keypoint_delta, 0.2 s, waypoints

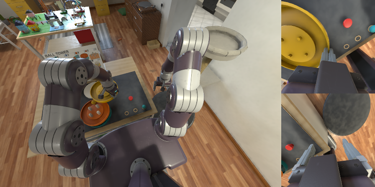R 158 651 419, 0 100 0, 100 0 -7, 94. L -198 647 358, 0 100 -1, 83 0 -56, 5. Base. Camera 1572, 0 86 51, 100 0 0

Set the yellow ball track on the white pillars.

R500500500500500500500500500 L484488467496501508501501494 B500500500
